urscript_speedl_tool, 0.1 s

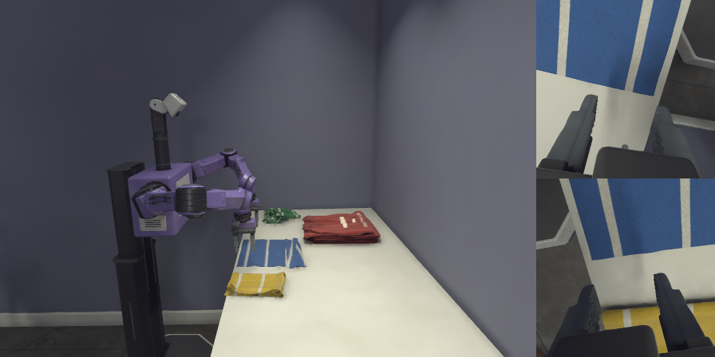R -112 572 1332, 2 100 0, 100 -2 -2, 52. L -106 571 1624, 2 100 0, -100 2 3, 52. Base. Camera 1456, -1 21 98, 100 3 0

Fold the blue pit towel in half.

speedl(in_tool([0.042, -0.041, 0.133, -0.08, 0.03, 0.01]), a=5) # right
rq_move(113) # right
speedl(in_tool([0.001, 0.044, 0.142, 0.00, 0.00, 0.00]), a=5) # left
rq_move(114) # left
set_base([0.000, 0.000, 0.00])
